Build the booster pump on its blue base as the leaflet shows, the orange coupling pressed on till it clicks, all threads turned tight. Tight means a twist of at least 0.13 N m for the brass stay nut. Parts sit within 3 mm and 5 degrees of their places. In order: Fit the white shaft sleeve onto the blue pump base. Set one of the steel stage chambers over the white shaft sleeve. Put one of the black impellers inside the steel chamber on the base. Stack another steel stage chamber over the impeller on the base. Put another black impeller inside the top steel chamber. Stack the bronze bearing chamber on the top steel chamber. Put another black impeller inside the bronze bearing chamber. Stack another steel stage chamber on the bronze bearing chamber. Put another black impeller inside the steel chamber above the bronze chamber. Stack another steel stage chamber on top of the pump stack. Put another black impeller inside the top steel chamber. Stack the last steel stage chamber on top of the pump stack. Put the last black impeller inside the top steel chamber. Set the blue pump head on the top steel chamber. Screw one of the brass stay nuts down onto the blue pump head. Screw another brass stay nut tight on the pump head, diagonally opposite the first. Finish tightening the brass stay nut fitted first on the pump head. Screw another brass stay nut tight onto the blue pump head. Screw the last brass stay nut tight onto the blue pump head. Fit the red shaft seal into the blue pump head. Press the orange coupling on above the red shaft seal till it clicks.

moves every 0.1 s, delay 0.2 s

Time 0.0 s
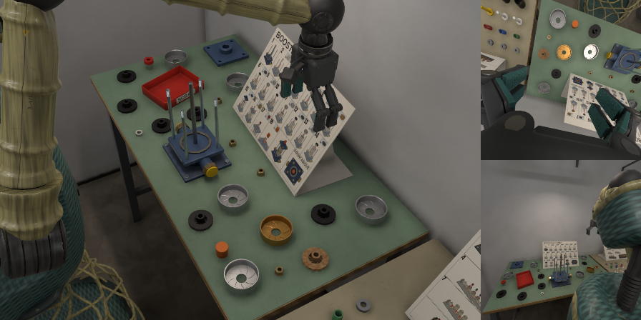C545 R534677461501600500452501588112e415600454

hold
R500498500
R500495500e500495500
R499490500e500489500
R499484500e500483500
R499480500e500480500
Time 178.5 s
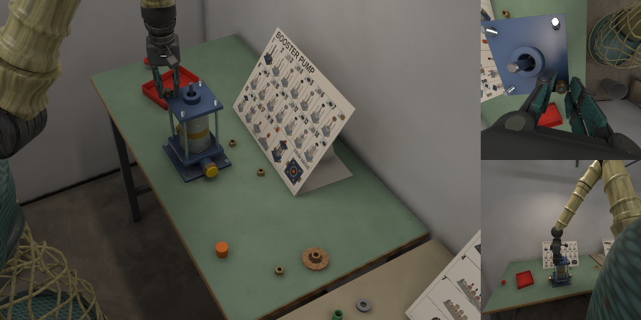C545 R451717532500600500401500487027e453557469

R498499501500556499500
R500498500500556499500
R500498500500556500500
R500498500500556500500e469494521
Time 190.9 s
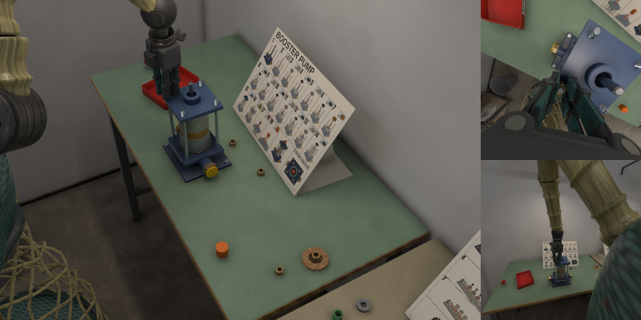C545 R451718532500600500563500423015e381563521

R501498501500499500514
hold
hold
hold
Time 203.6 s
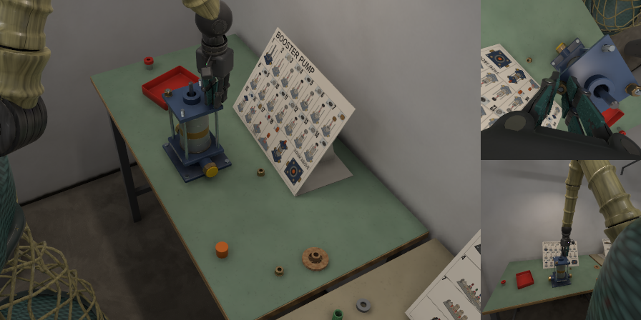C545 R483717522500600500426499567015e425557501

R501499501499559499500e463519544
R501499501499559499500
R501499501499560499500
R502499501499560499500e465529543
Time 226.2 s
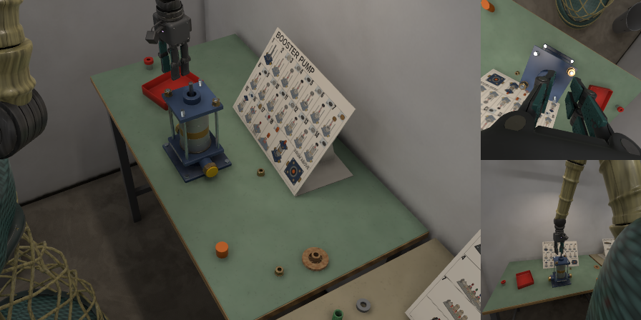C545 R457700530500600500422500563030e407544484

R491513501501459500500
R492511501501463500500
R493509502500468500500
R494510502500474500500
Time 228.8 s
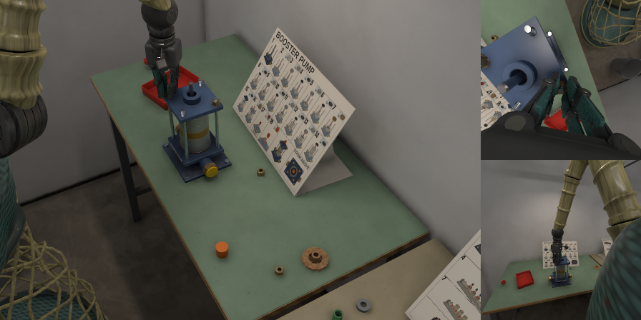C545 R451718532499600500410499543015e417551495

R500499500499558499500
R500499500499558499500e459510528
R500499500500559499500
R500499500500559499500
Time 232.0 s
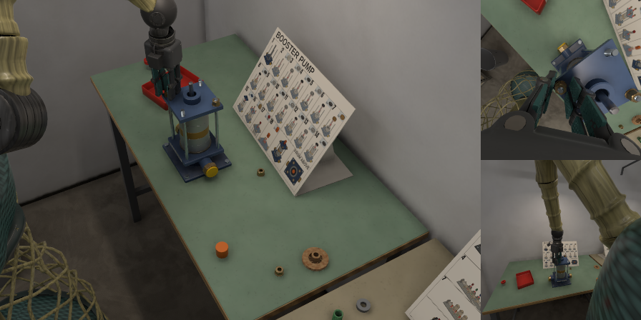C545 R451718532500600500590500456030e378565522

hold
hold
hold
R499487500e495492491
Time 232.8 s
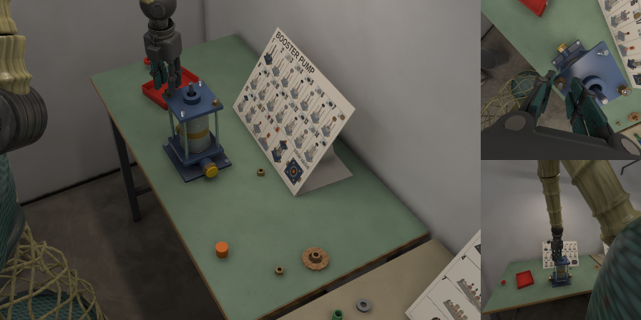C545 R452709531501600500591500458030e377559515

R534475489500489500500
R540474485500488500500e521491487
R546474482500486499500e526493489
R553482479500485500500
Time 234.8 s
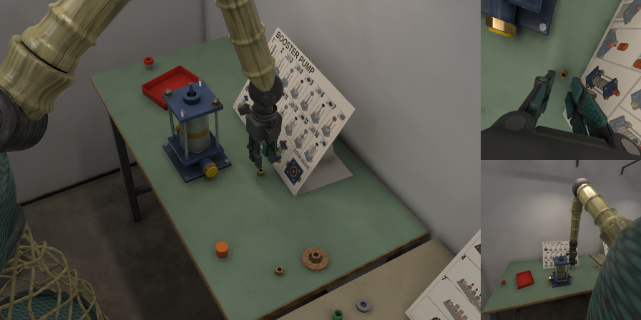C545 R515759507500600499585500552030e474589499

hold
R499499500
hold
hold
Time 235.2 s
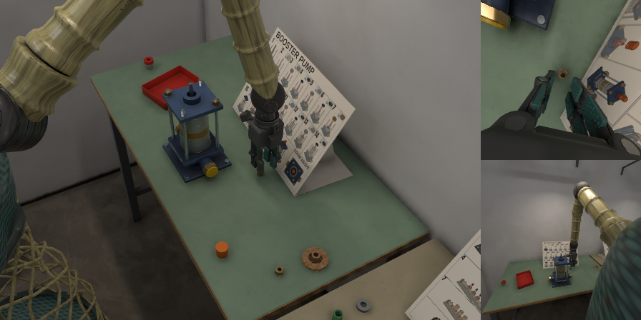C545 R516761507500600500584500554030e476591497

hold
hold
hold
R498512504500500500504
R497524507
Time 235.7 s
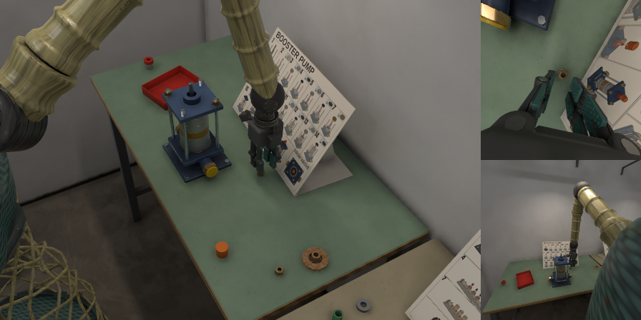C545 R516761507500600500584500554030e476591497

R496526507
R497519505
R497509502
hold
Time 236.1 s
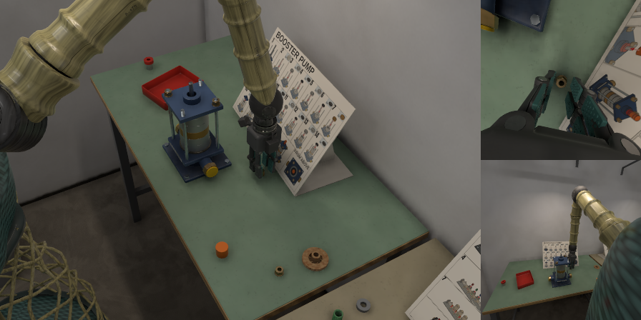C545 R515770510500600500584500554030e480598501

hold
hold
hold
hold
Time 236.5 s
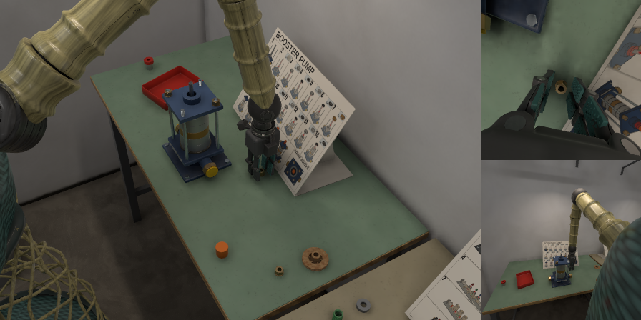C545 R514772510500600500584500554034e481599501

hold
hold
hold
R500500500500500500478
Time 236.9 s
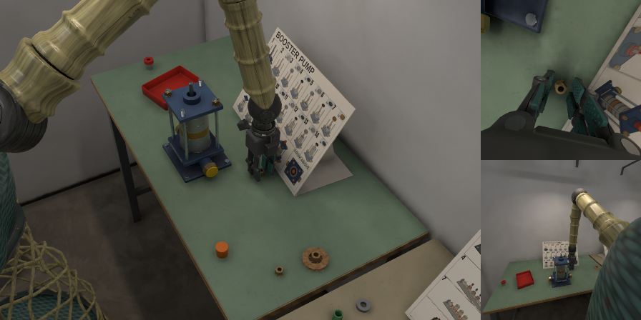C545 R514772510500600500584500554034e481599501

hold
hold
hold
hold
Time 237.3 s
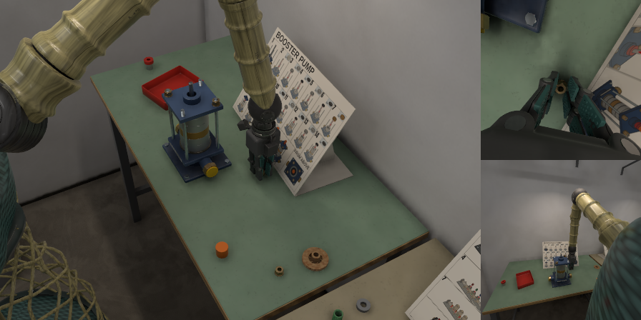C545 R515772510500600500584500554015e481599501

hold
R499490500500498500496e496492497
R498474500500496500500e488478494
R495461498500486500500e482467489
R489456494500471500500e482463480
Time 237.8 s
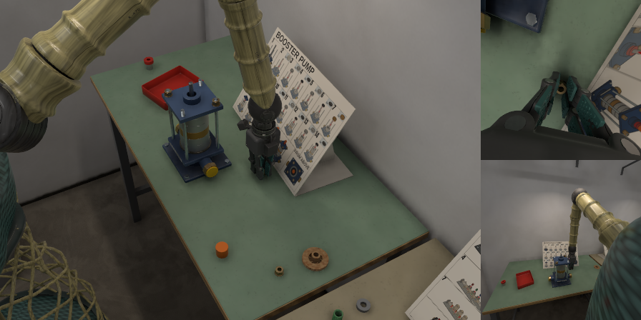C545 R515767510500600500583500556015e479595499

R487458492500459500500e484463473
R486462491499454500500e486466470
R486465491499452500500e487469468
R486465492500452501500e487471466
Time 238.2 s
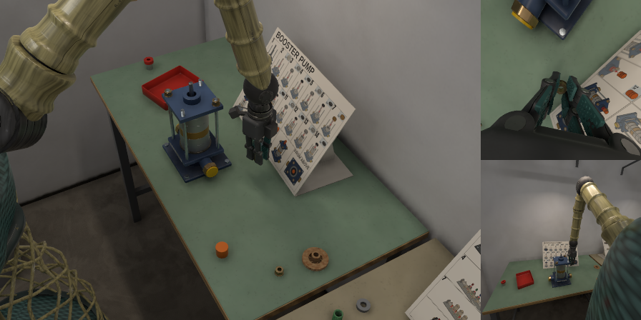C545 R510751507500600501550499587015e472579488

R486465492500452501500e487473463
R485465491500453500500e487474460
R485465491500453500500e488476456
R486465492499452501500e489479452
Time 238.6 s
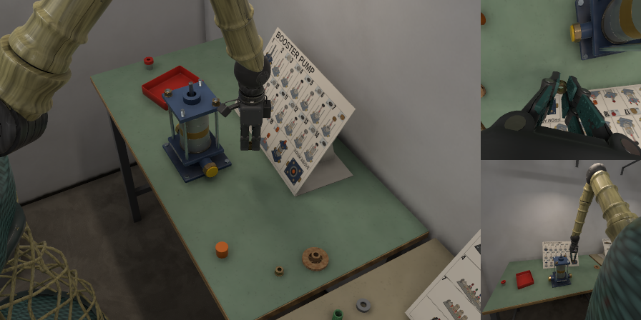C545 R505736504500600500480500598015e466567472

R487468492499455501500
R488472493500461500500e487485465
R488475495500464500500e477482488
R484479497500462501500e470481505
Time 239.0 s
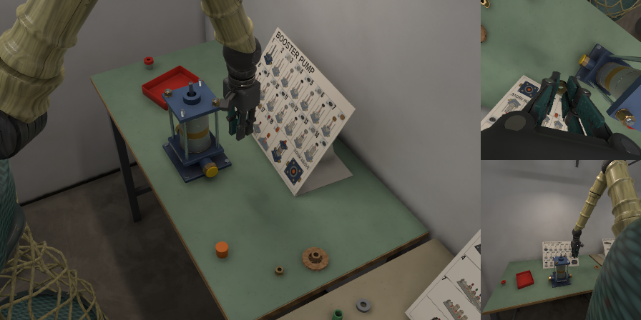C545 R499722500500600500423500564015e461559453

R479482497500460501500e468482510
R474486497500458500500e470484510
R469492498500455500500e474487509
R465496502500453501500e478490508
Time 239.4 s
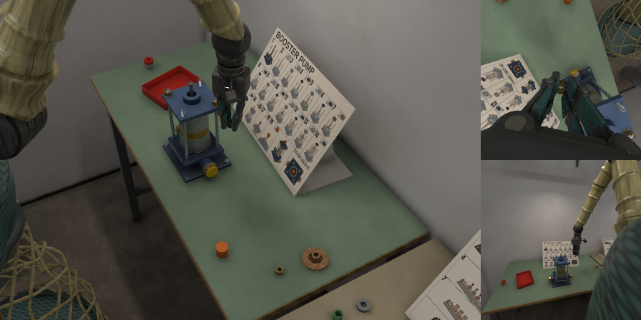C545 R492713498500600500401500512015e448551456

R464498507500452501500e482492506
R465498511500452501500e486494504
R466498514501452501500e489496503
R469498516501455501500e492497502
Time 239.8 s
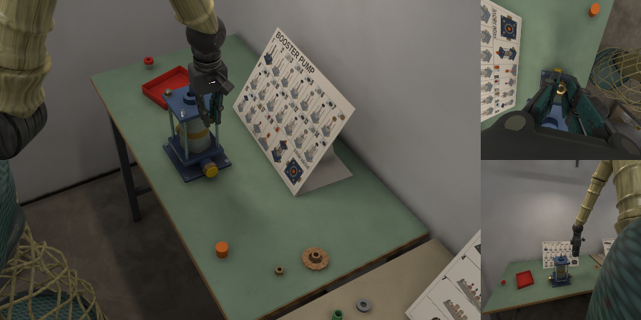C545 R477712500500600499416500445015e439547459

R472497517501459501500e495498500
R476497516500465501500e498499499
R481498514500471500500e500500499
R486499511501477500500e501500499
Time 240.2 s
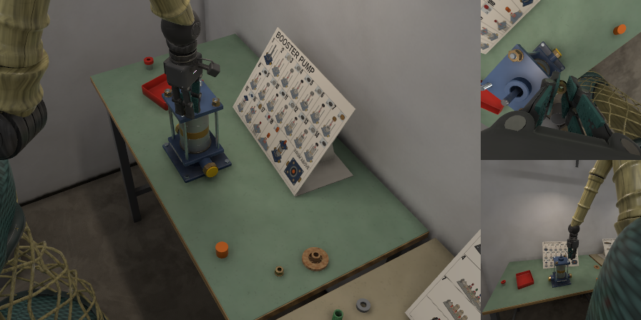C545 R464711507500600500466500406015e435546461

R489499507501484501500e502500498
R493499504500490501500
hold
hold
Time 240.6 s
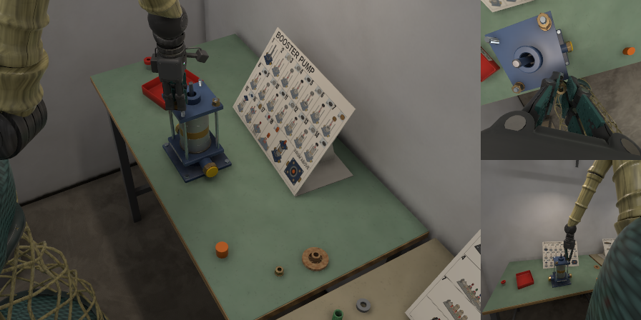C545 R458710511500600500498500400015e436546461

hold
hold
hold
hold
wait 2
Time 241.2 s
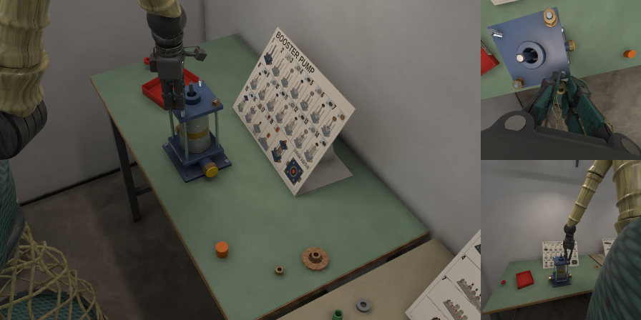C545 R458710511500600500498500400015e436546461

hold
R504500500
R509501500
R510502500
R508503500
R505504500
R502505500
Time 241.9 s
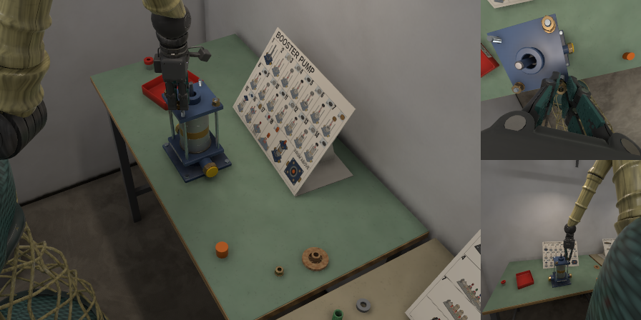C545 R462711511500600500498500400015e439547460

R500506500
R500507500
R499508500
R500508500
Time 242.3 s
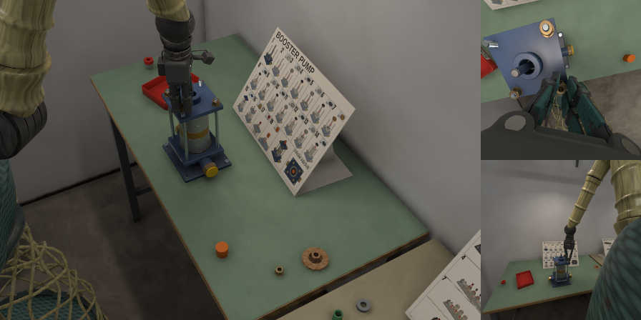C545 R463714511500600500498500400015e440549463

R500505500
hold
hold
R500499500500524499500
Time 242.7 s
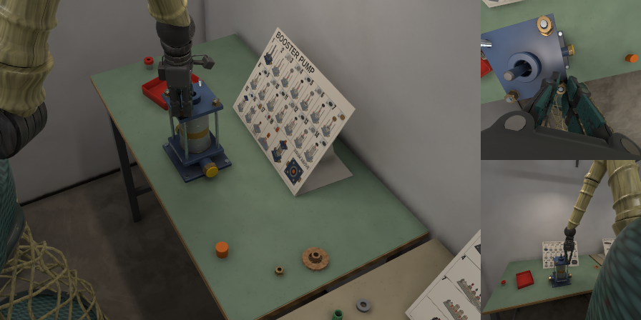C545 R462716511500600500498500400015e442550465

R500499500500548499500
R500499501500558499500
R500499501499558499500
R500499500499558499500e471499531
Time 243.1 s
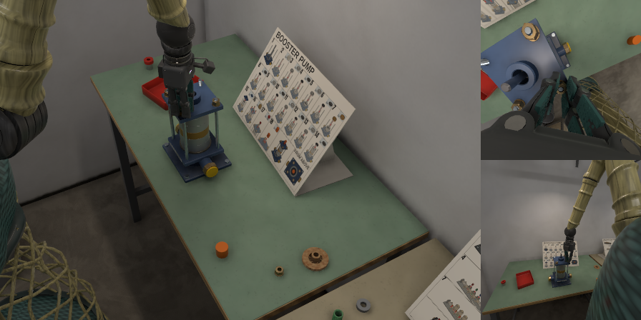C545 R462717511499600500455500411015e435548472

R500499500499558499500
R500499501499558499500
R500499501499558499500
R500499501499558499500e470504532
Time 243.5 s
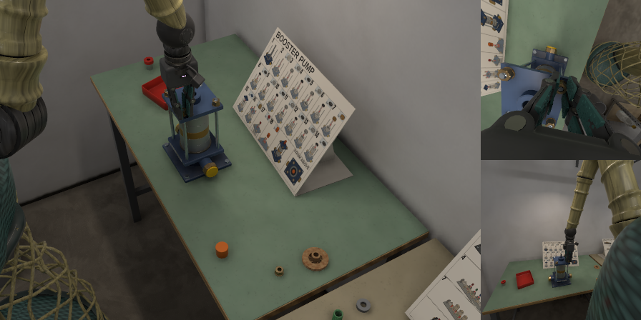C545 R462717511500600501401500486015e425548483

R500499501499558499500
R500499501499557499500e467509535
R500499501499558500500
R501499501499558500500
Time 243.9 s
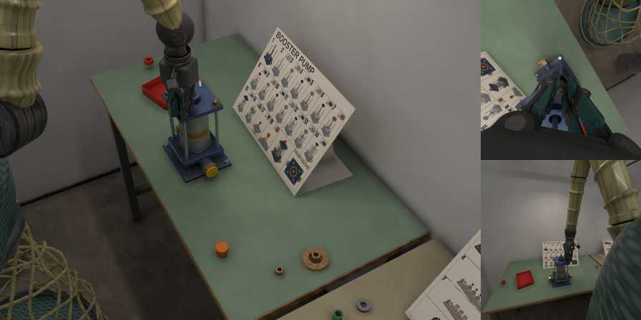C545 R462717511500600500425500566015e413550496

R501499501499557499500e462518541
R501499501499557499500
R501499501499558499500
R501499501499558499500e461528542
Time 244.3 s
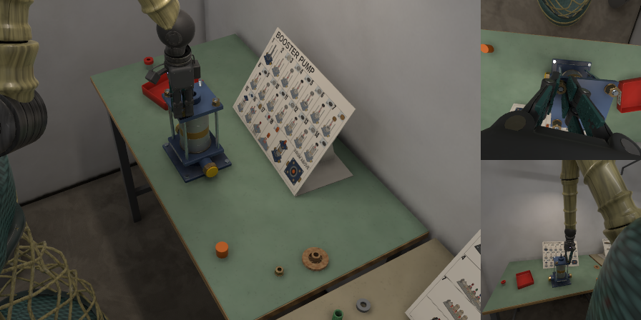C545 R462717511499600500490500600015e399557511

R501499502499558499500
R501498502499558499500e465532538
R501498502499557499500
R501498502500556499500e474530528
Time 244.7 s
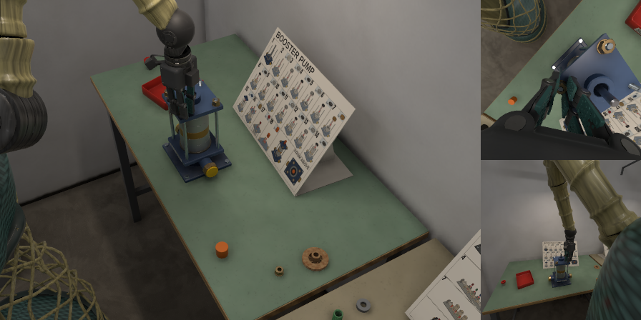C545 R462717511499600500570500572015e385569528

R501498502500555499500
R501498502500551499500e481525520
R501498502500547499500e487518514
R501498502500545499500e496504502
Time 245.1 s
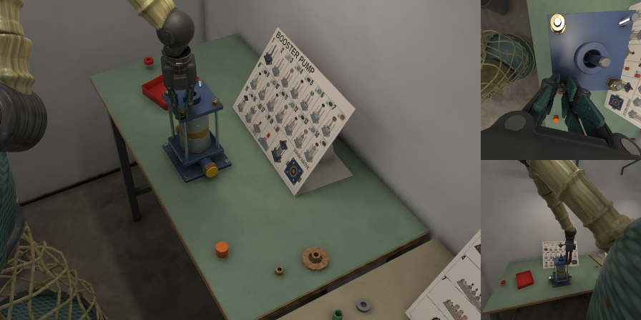C545 R462717511500600500600500497015e376580538

R501498502500545500500
R501498502500544500500e501497497
R501498502500544499500
R501498502500544499500e502495496
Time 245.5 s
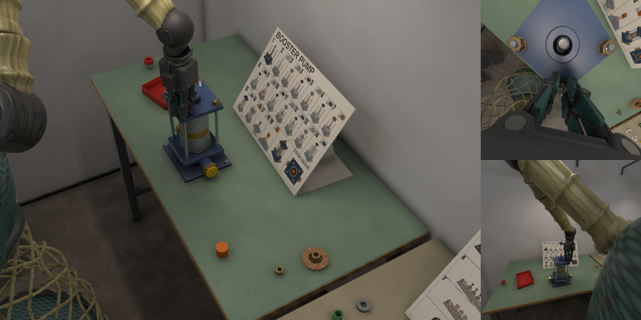C545 R462717511499600500576500436015e375582540

R501498502500540499500e502495495
R501498502501524500500
R501498502501509500500
hold
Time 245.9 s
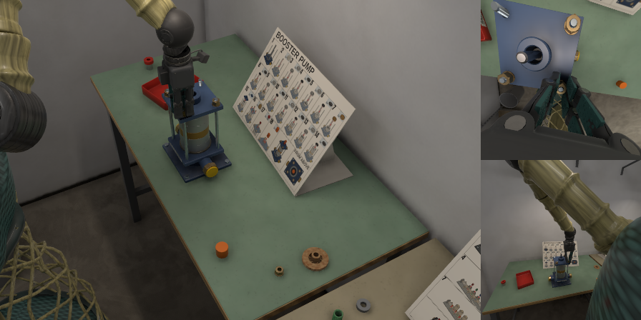C545 R462717511500600499527499404015e375582539

hold
R501498502501476500512
R501498502501454500500e513478482
R501499501501444500500
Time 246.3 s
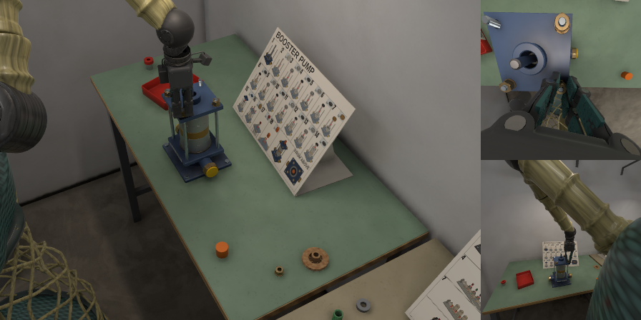C545 R462717511500600499535500406017e377580538

R499500499500442500500
R499499499500441500500
R499499499500441500500
R500499500501440500500e531472465
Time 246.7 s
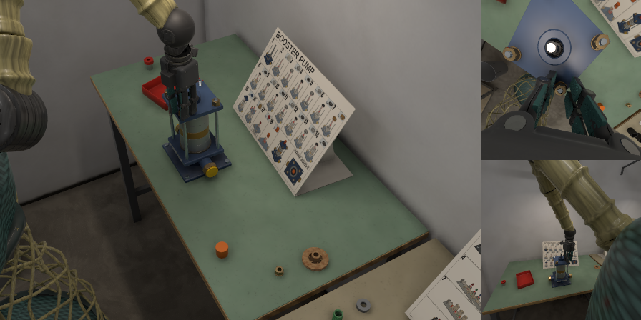C545 R463717511500600499589500454027e385568527

R500500500500440501500
R499500499500440501500
R499500500500440500500
R500499499501440500500
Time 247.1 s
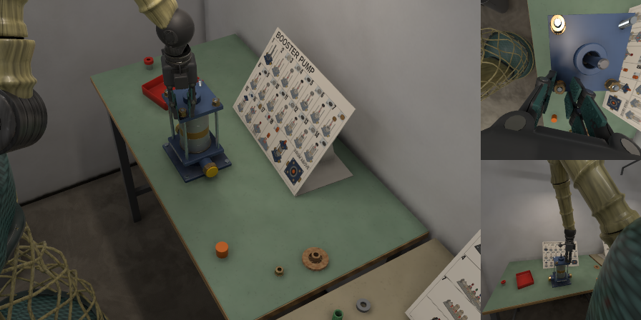C545 R462717511500600499591500540027e399557512

R500499500500440500500
R499499500500440500500
R499500500500440501500
R499500500500440501500
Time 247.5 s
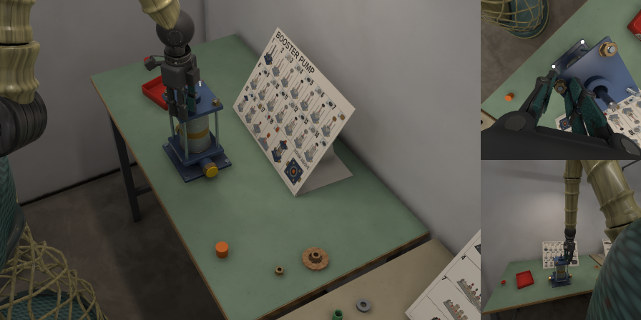C545 R463717511500600500525500597027e413550495

R500500500500440500500
R500499500500441500500
R499499500500441500500
R499499499500440500500
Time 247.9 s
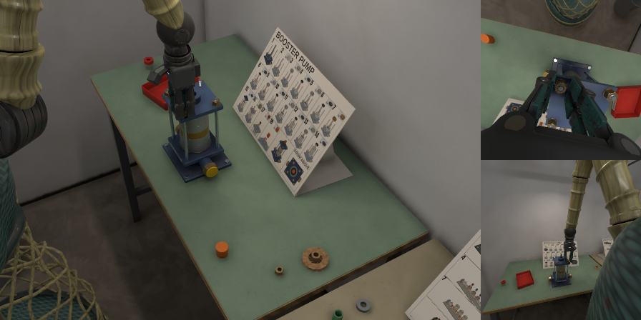C545 R463717511500600500432500573027e425548483

R500500499500440501500
R500500500500440501500
R500500500500440501500
R499500500500441500500
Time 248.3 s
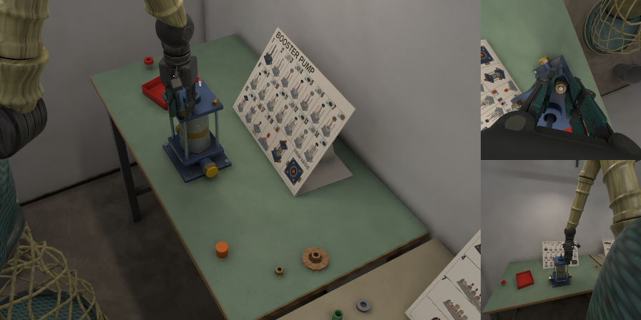C545 R463716511500600500400500492027e436549471

R499499500501441500500
R499500499501458500500
R500500500500482500500
hold
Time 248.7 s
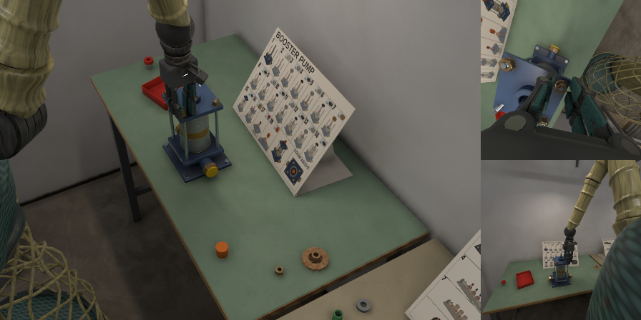C545 R462716511500600500433500426027e447551459

hold
R499499500500525500487
R500500499500549500500
R500500500500559499500
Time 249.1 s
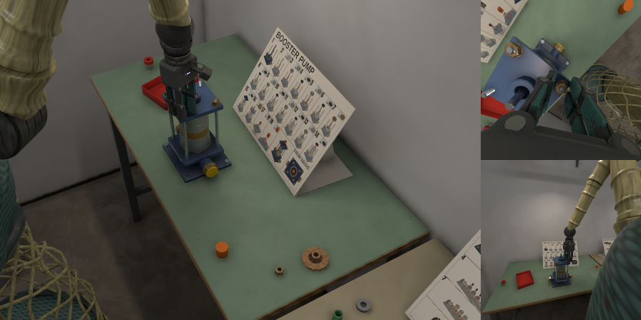C545 R462716511500600500429500430027e446551461

R500500500499560499500
R500499500500560499500
R500499500500559499500
R500499500499559499500
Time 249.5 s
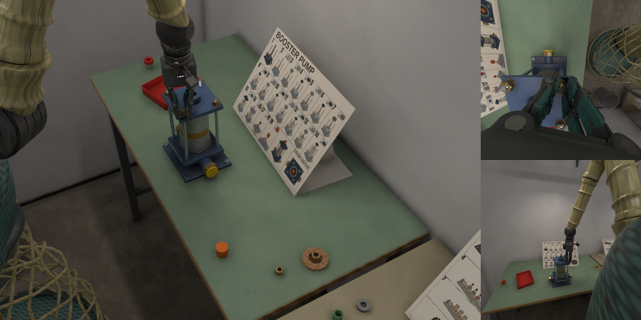C545 R462717511500600500400500500016e434548473

R500499500499559500500
R500499501499559499500
R500499500499559499500
R500499501499559499500
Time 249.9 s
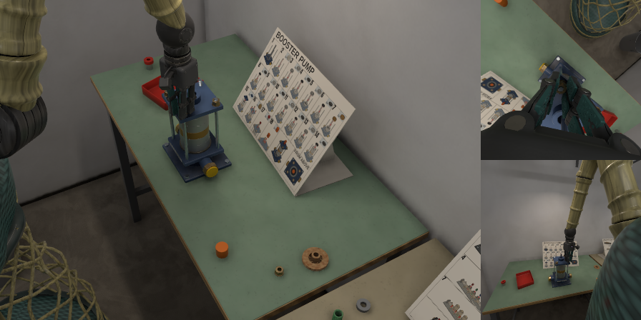C545 R462717511499600500436499577016e424548484

R500499501500559499500
R500499501500559499500
R500499501499559500500
R501499501499559500500
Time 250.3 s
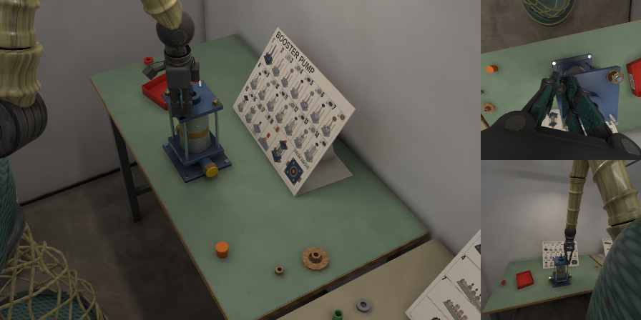C545 R462717511500600501519500598016e413551497

R501499501499559499500
R501499501499559499500
R501499501499559499500
R501499501499558499500
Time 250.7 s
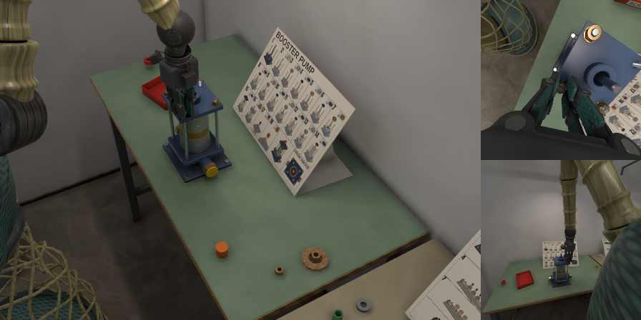C545 R462717511499600500593501537016e398558513

R501499501499558499500e464531539
R501499501499558499500
R501499502499557499500
R501499502500556499500
